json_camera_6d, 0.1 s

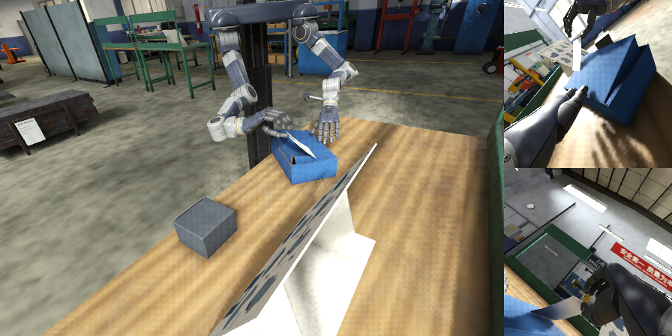R 111 -119 813, 86 51 -9, 38 -74 -56, 18, tips 11 32 123, 21 65 125, 4 65 125, -12 66 121, -27 68 109. L 290 -112 1050, 2 94 34, 30 -33 90, 30, tips 55 -104 74, 22 -144 96, 4 -153 103, -18 -145 98, -39 -121 88. Base. Camera 521, -8 -85 -53
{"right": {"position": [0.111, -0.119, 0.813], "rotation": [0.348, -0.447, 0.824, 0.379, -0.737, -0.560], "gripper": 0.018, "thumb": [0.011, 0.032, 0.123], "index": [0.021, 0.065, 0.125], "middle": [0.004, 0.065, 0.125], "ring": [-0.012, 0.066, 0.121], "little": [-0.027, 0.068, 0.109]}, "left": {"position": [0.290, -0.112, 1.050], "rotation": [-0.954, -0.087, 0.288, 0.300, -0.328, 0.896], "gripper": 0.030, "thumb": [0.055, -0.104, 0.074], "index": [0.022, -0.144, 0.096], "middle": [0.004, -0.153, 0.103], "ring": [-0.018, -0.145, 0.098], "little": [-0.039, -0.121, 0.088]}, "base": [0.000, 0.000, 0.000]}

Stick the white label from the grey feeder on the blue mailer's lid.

{"right": {"position": [0.112, -0.120, 0.814], "rotation": [0.351, -0.445, 0.824, 0.381, -0.736, -0.560], "gripper": 0.021, "thumb": [0.014, 0.029, 0.124], "index": [0.021, 0.065, 0.125], "middle": [0.004, 0.065, 0.125], "ring": [-0.012, 0.065, 0.121], "little": [-0.027, 0.068, 0.109]}, "left": {"position": [0.268, -0.114, 1.064], "rotation": [-0.952, -0.088, 0.294, 0.306, -0.357, 0.883], "gripper": 0.015, "thumb": [0.055, -0.104, 0.074], "index": [0.024, -0.133, 0.107], "middle": [0.004, -0.153, 0.102], "ring": [-0.018, -0.145, 0.098], "little": [-0.039, -0.123, 0.085]}, "base": [0.000, 0.000, 0.001]}
